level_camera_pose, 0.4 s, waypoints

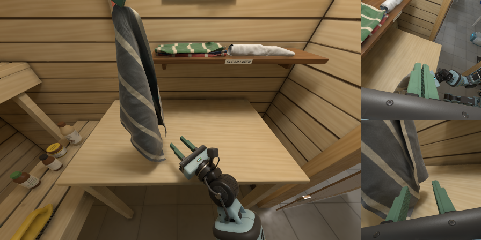R -9 373 282, -65 -3 76, 76 -1 65, 40. L -114 -21 313, 82 56 14, 18 0 -98, 2. Base. Head 0 42. Camera 1261, 0 67 74, 100 0 0
R498593321435497576576499565040 L471495328582556514518500402002 B500500500 E500500

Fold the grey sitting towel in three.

R494593323439496579579500561037 L471495328581556515518500402004 E499500
